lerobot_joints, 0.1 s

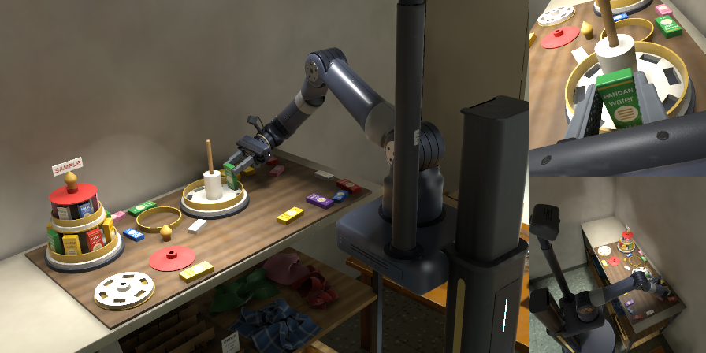R joints 3 74 56 70 85 45, 621 177 101, -9 95 -31, 99 12 8, 35. Torso joints 588. Base. Camera -925 1080 890, 76 -50 -42, -57 -82 -6
{"j1.pos": 3.4, "j2.pos": 74.3, "j3.pos": 55.6, "j4.pos": 70.4, "j5.pos": 85.1, "j6.pos": 44.6, "grip.pos": 32, "t1.pos": 587.8, "forward.pos": 0.0, "left.pos": 0.0, "turn_left.pos": 0.0}

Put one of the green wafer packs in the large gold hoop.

{"j1.pos": 3.4, "j2.pos": 74.7, "j3.pos": 55.7, "j4.pos": 70.4, "j5.pos": 84.8, "j6.pos": 44.1, "grip.pos": 28, "t1.pos": 587.8, "forward.pos": 0.0, "left.pos": -0.2, "turn_left.pos": 0.0}
